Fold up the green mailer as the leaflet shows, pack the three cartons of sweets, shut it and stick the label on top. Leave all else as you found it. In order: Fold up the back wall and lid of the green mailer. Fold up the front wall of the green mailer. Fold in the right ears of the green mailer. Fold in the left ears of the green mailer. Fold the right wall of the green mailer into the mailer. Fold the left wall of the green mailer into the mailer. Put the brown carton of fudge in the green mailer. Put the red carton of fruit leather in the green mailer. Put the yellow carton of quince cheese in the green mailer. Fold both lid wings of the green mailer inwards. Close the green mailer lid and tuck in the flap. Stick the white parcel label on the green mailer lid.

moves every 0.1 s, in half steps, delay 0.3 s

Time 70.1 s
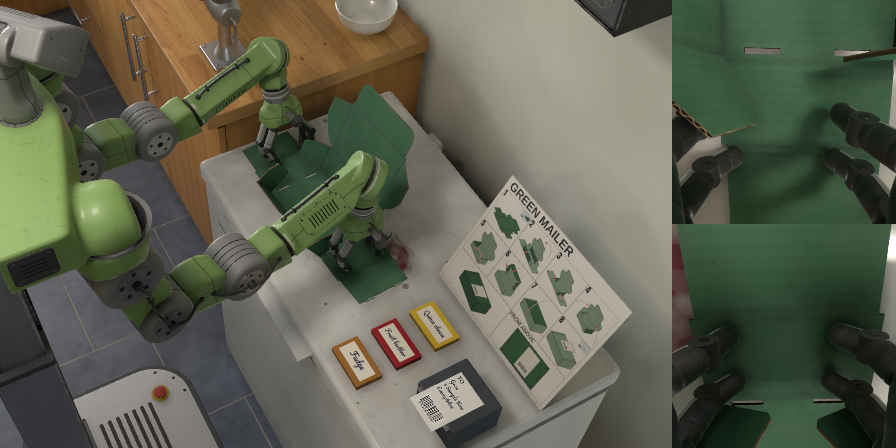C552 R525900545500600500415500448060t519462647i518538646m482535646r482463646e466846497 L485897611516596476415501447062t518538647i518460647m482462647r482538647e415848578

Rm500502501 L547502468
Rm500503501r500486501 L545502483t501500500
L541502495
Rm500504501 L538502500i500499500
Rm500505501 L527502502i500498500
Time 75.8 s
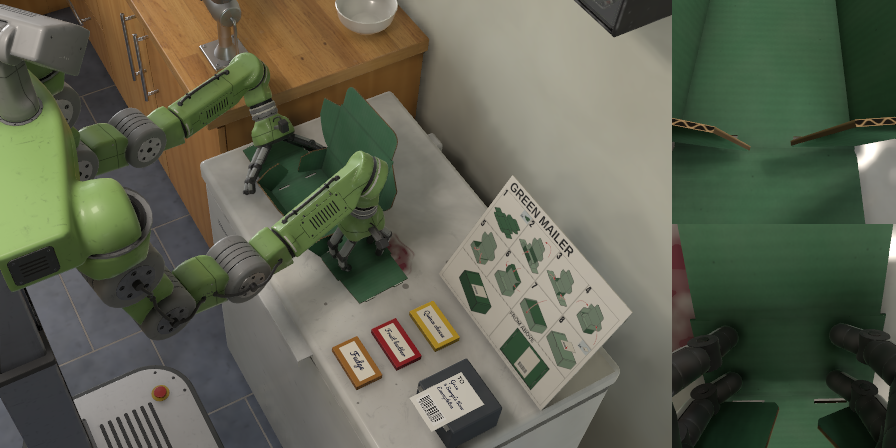C552 R525900546500600500415500448061t519462647i518539647m482539647r482460647e467848498 L488900598537571440415500447126t518601627i518398629m482398629r482602629e410851582

Li500499500
Li500499499
Ri500487500r500500501 L504502499t500494505i500501501m500506504r500494504
L507498502t500489509i500501500m500512507r500487507
L508496503501500501500t500488509m500512507r500488507
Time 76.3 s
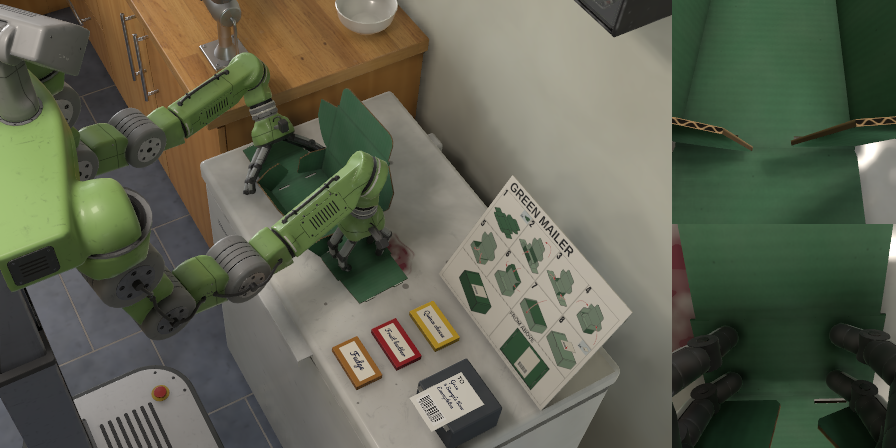C552 R525900546500600500415500448061t519462647i518539647m482539647r482460647e467848498 L488900597537571440415500447126t518601627i518398628m482398629r482602629e410851582

Rm500501501r500501501 L508494503t500488509m500511506r500489506
L508494503503502500500t500490507m500510507r500494504
L510494505504502502500t500497502i500497498m500505503r500496503
Rr500502501 L510494505t500504497m500504503r500497503
L507494505r500496503
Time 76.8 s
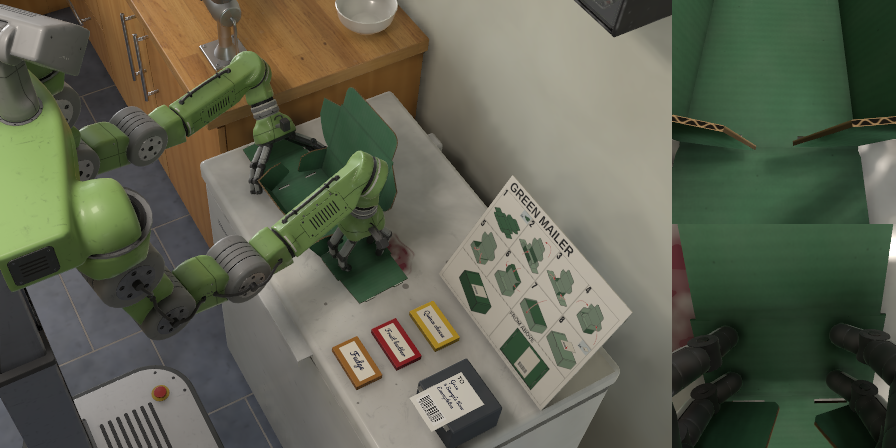C552 R525900546500600500415500448061t519462647i518539647m482539647r482460647e467848498 L489899598537571440415500447126t518587638i518401631m482412638r482588637e411850583

L507494505501500501500t500496502i500507505m500506503r500494502
Ri500486500 L508494506t500484508i500520513m500521508r500480507
Rr500503501 L507496505501500501500t500475510i500532517m500536509r500466508
Lt500476508i500531515m500536507r500466507
Ri500486499 L504502496t500480507i500526509m500526505r500475506
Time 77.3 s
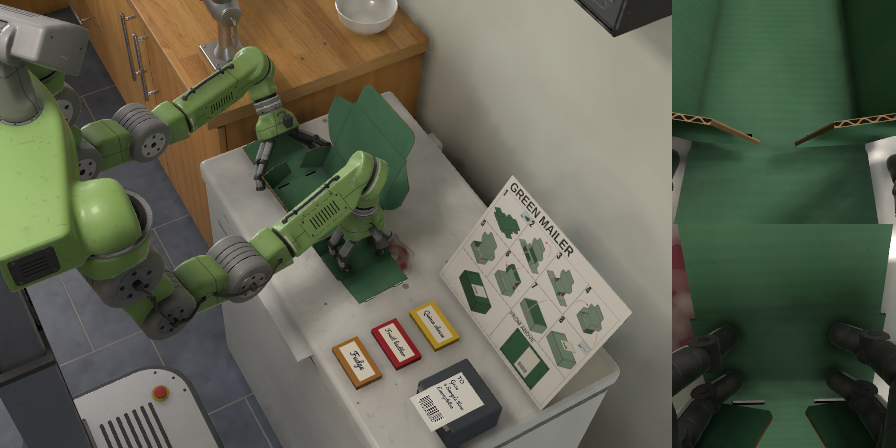C552 R525900546500600500415500448061t519462647i518539647m482539647r482460647e467848498 L490897600536573441415500448126t518586638i518401631m482420643r482580642e413849584

Rr500504501 Lt500489505i500513504m500513504r500489504
Rm500501501 Lt500494503i500502500m500507502r500497502
Rm500500501 Lt500497502i500496499m500501501r500502500
Ri500496500r500504501 Lt500499500i500494497m500497499r500506498
Ri500500501 Lt500504499i500505504m500497498r500502498
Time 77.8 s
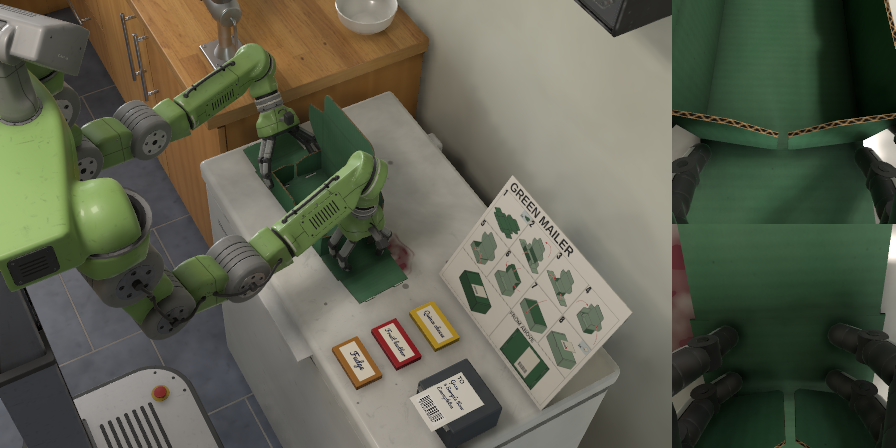C552 R525900546500600500415500448055t519462647i518533646m482539646r482461647e467848498 L490897601535573441414499448126t518572647i518426644m482437650r482562650e413848584

Ri500503501m500498501 Lt501501500i500505504
Ri500505501 Lt501498502i500505504m500497498r500497500
Ri500507501m500497501 Li500504502m500498499r500495500
Ri500508501 Lt501495502r500495500
Ri500510501m500495502 Lt501497502r500495500
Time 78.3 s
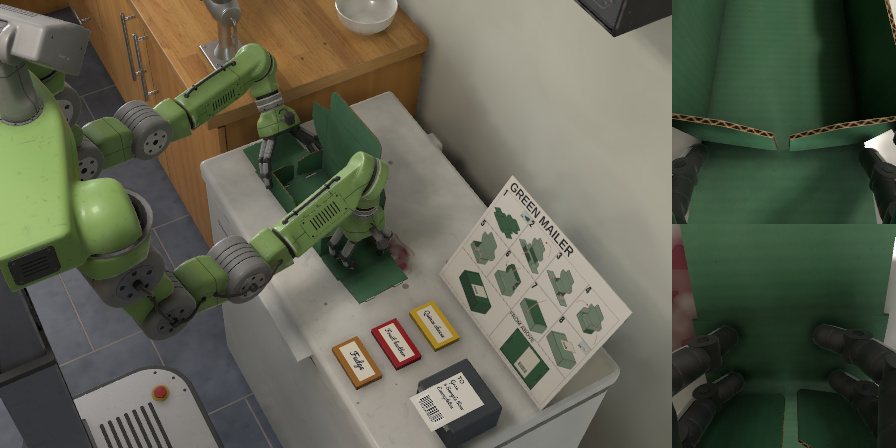C552 R526900546500600501415501448050t519462647i518528646m482540646r482462647e467848497 L491897600535573441415500448126t518577645i518422644m482435648r482564648e413848584

Ri500511501r500502501
Ri500512502m500494502
Ri500511502m500494502
Ri500511501m500493502
Ri500511501
